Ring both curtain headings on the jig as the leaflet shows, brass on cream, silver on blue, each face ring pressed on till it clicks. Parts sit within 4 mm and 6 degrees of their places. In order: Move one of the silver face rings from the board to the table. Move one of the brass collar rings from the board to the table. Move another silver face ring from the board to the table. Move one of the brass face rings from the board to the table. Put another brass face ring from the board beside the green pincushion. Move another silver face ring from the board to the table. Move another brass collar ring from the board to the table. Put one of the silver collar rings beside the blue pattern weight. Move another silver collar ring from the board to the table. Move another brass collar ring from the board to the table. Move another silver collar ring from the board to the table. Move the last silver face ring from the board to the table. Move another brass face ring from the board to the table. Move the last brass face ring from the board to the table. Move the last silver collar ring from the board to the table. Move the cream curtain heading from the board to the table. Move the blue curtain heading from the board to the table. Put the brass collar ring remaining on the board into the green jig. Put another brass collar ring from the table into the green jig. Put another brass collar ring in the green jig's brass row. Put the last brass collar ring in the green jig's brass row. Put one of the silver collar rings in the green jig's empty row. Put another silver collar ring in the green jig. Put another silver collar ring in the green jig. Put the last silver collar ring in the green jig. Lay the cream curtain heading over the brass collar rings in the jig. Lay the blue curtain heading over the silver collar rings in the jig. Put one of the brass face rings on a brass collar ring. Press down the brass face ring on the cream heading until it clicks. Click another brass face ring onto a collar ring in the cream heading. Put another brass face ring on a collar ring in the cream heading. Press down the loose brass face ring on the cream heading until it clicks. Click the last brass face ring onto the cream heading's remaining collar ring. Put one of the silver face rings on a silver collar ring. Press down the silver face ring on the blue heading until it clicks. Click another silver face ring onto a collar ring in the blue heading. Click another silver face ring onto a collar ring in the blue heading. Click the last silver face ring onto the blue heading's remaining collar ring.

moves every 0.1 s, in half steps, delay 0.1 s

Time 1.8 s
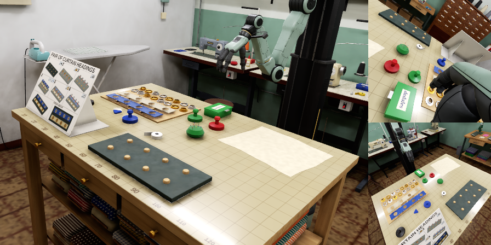C522 R570593674500600500417500444115t519487648i527625649m505626650r484626645e635606721

hold
R486506512500496500500
R466518530500488500500
R450528545500484500500
R441532554500482500500
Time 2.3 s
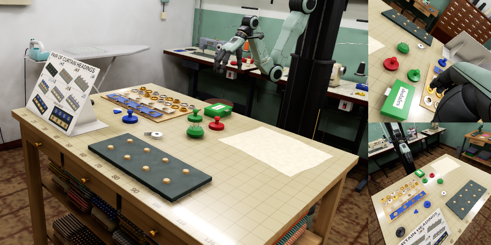C522 R563597680500600500422500437115t519487648i527625649m505626650r484626645e633606725

R436534557500480500500
R434534556499480502500
R437532556499480502500
R438532554500480500500
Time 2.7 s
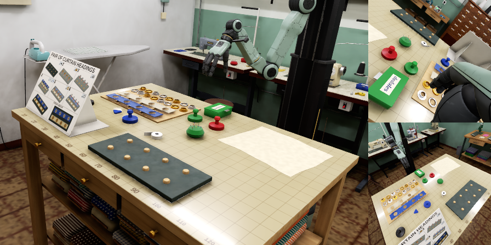C522 R549604692500600500433500426115t519487648i527625649m505626650r484626645e628605732

R445528549502484501500
R456522540502488501500
R472514524499492502500
R489506509
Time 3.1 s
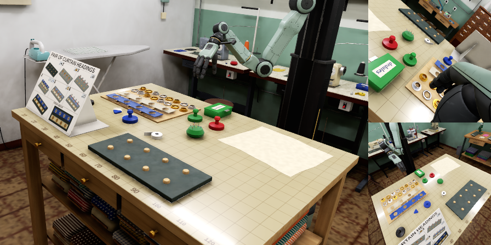C522 R539610701501600499442500419115t519487648i527625649m505626650r484626645e622603736

R499500502502500501500
hold
hold
B500500503
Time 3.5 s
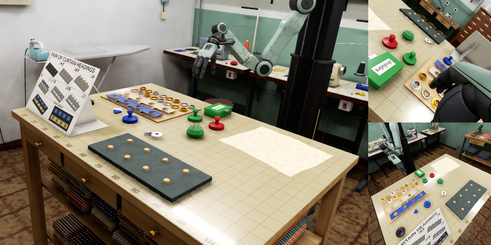C522 R539610701500600500442500419115t519487648i527625649m505626650r484626645e622602736

B500500510
B500500520
R502500497 B500500531
B500500539
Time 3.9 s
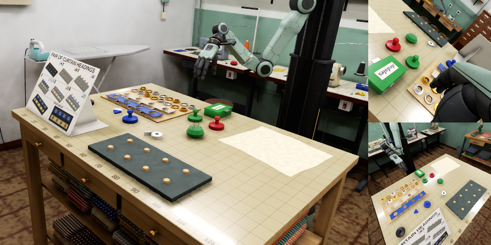C522 R542610693500600500446500416115t519487648i527625649m505626650r484626645e623603732

B500500547
B500500553
B500500557
R501498498 B500500560
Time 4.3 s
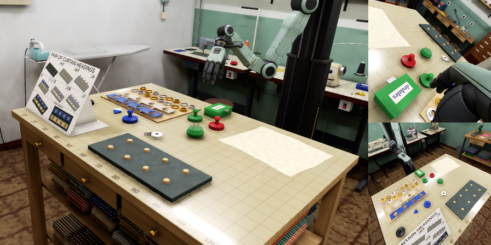C522 R553610672500600500460500408115t519487648i527625649m505626650r484626645e627603723

B500500562
B500500563
R500500500 B500500561
B500500556
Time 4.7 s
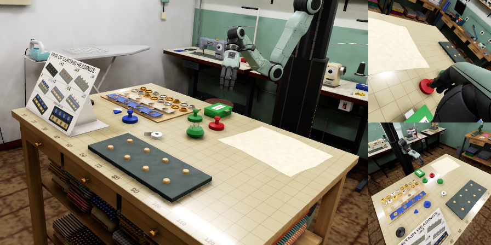C522 R571610648500600500479500402115t519487648i527625649m505626650r484626645e633602713

B500500551
B500500545
R499500502 B500500538
B500500529
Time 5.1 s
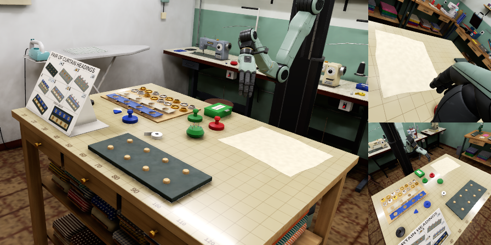C522 R588610633500600500494500400115t519487648i527625649m505626650r484626645e639602707

B500500519
R499500502 B500500509
R498500503 B504500502
B512500499
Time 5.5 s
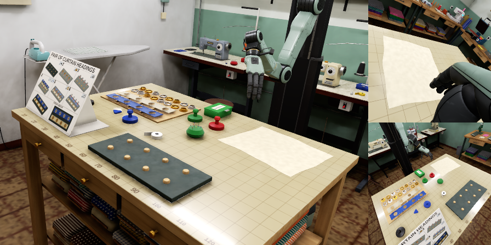C522 R591609631500600500497500400115t519487648i527625649m505626650r484626645e640603705

B522500499
B532500499
B541500499
B548500500
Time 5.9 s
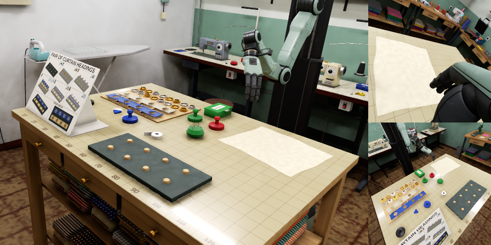C522 R584610616500600500496500400115t519487648i527625649m505626650r484626645e635603693

B553500500
B556500500
R500500497 B556500500
B555500500
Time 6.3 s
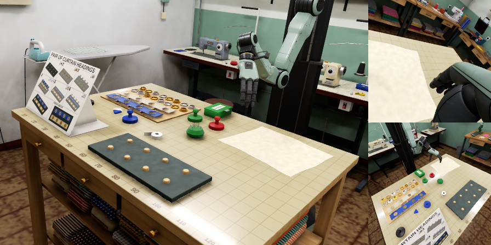C522 R576610595500600500497500400115t519487648i527625649m505626650r484626645e626602670

B553500499
B547500499
B540500500
B532500500
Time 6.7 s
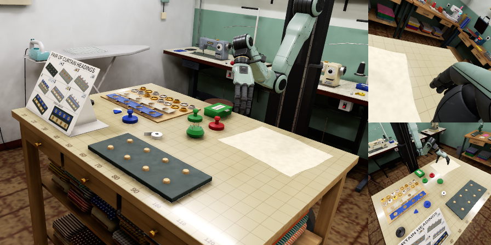C522 R567610573500600500496500400115t519487648i527625649m505626650r484626645e618602650

B523500500
B512500500
B503500498
B499500492
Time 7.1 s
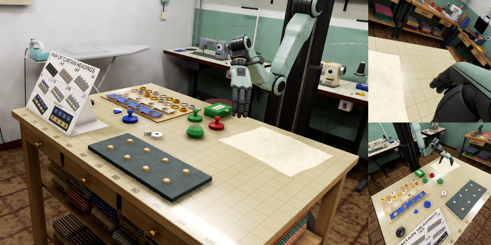C522 R565610570500600500496500400115t519487648i527625649m505626650r484626645e615602644

B499500483
B500500473
R496502499 B500500464
B500500457
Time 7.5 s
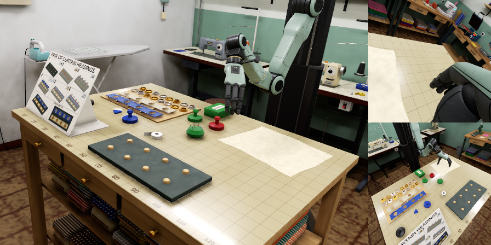C522 R556610577500600500488500401115t519487648i527625649m505626650r484626645e612602648

B500500452
B500500446
B500500441
B500500438
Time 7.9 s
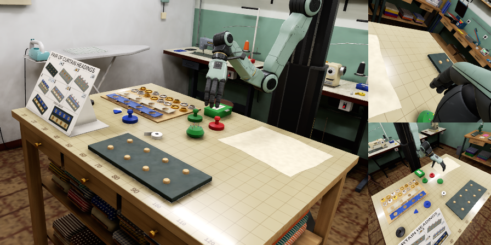C522 R537610599500600500470500405115t519487648i527625649m505626650r484626645e605602656

B500500437
B500500436
R500500503 B500500437
B500500439
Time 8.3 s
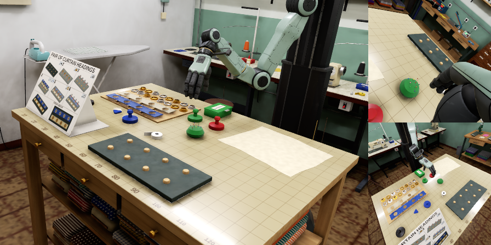C522 R521610624500600500452500412115t519487648i527625649m505626650r484626645e600602666

B500500443
B500500448
R501500498 B500500454
B500500461
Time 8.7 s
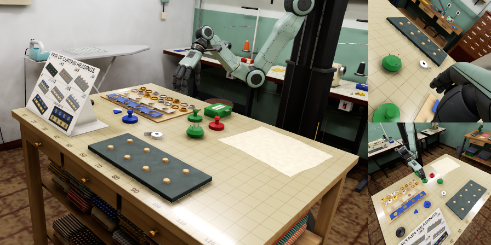C522 R513610644500600500440500420115t519487648i527625649m505626650r484626645e597602676

B500500468
R500498497 B500500477
B500500485
R501500496
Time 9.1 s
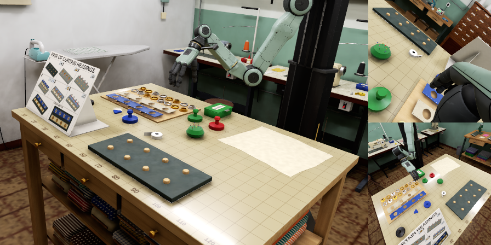C522 R510610654500600500434500425115t519487648i527625649m505626650r484626645e596602680

hold
hold
hold
hold
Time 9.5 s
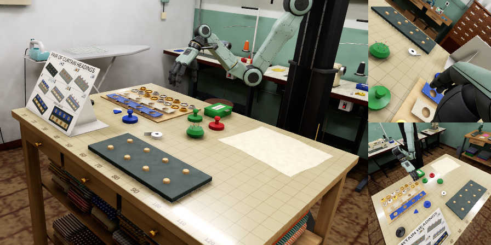C522 R510610654500600500434500425115t519487648i527625649m505626650r484626645e596602680

B501500500
B508500500
B518500500
B522500500
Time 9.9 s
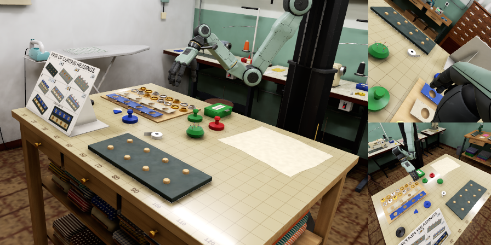C522 R506609652500600500434500425115t519487648i527625649m505626650r484626645e593603678

B517500500
hold
hold
hold
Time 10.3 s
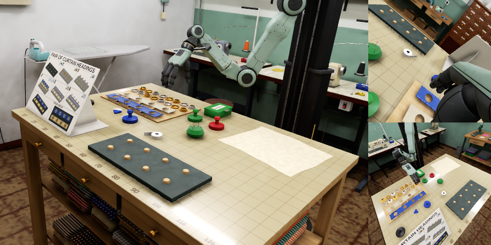C522 R502610650500600500434500425115t519487648i527625649m505626650r484626645e589602676

hold
hold
hold
hold
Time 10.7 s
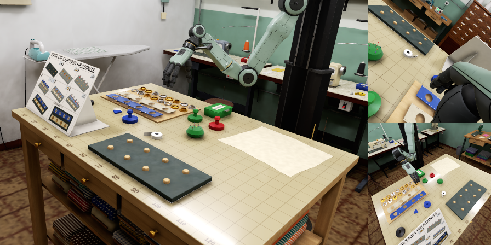C522 R502610650500600500434500425115t519487648i527625649m505626650r484626645e589602676

hold
hold
hold
R498506499
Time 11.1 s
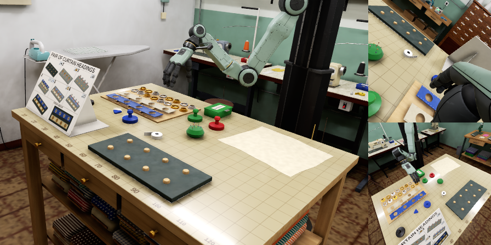C522 R503610650500600500434500425115t519487648i527625649m505626650r484626645e589602676

R500516500e500514500
R502530501e498532499
R500542500e500542500
R498550499e504544501
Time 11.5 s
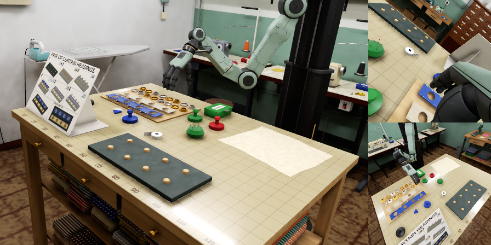C522 R503616650500600500434500425115t519487648i527625649m505626650r484626645e589608676

R500550500e504542501
R500542500e500540500
R500536500e498540499
R500532500e496538499
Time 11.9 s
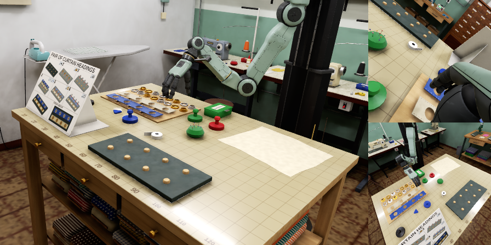C522 R503626650500600500434500425115t519487648i527625649m505626650r484626645e590618676

R500522500e493532500
hold
hold
hold
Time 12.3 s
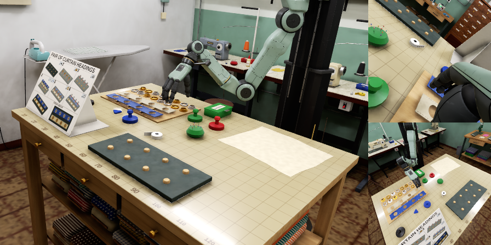C522 R503629650500600500434500425115t519487648i527625649m505626650r484626645e588622676

hold
hold
hold
Ri498500500m500485500r500494501
Ri495500500m500453488r500468498
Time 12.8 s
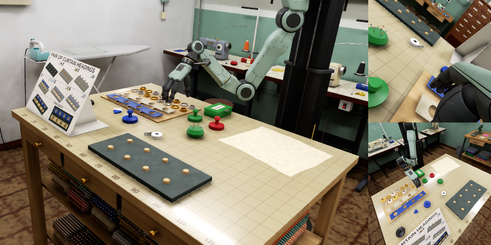C522 R503629650500600500434500425114t519487648i526625649m505616650r484622646e589622676

Ri494500499m502434460r501430472
Ri495500499m503447444r502432442
Rm503476455r506463443
Rr502491467
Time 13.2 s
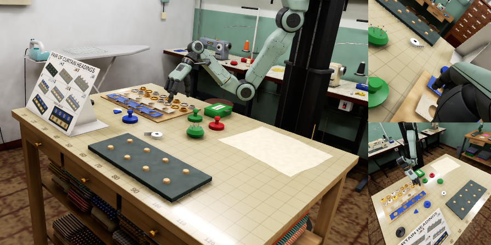C522 R503629650500600500434500425083t520487647i520625648m508553593r486549588e589622676

Rm500499494r500498490
Rr500500494
hold
R502498501500502500500t500502501i499492502r500501497
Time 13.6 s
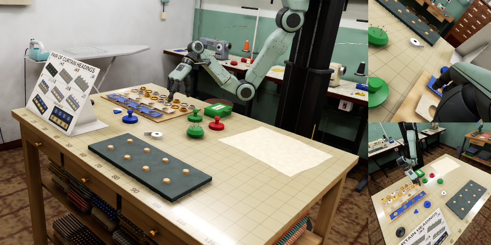C522 R503629650500600500434500425083t520487647i520625648m508552590r486548581e589622676

R505492511500512500500t500505501i499488502
R508488520500522500500t500508501i500486501
R508492526500530500500t500510501i500488500
R510498530500534500500t500510500i500490500
